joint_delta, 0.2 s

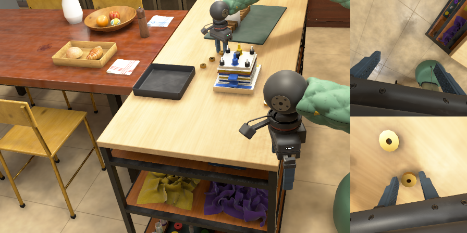R joints 104 68 -106 103 -85 86 0, 743 -478 17, 0 0 -100, 57 -82 0, 42. L joints 142 69 -127 98 108 -100 25, 692 559 262, 0 0 -100, 0 -100 0, 110. Torso joints 462. Base. Camera 859 1207 927, 8 -80 -60, -99 0 -13

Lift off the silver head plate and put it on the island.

R506499506500505510501500 B500500500
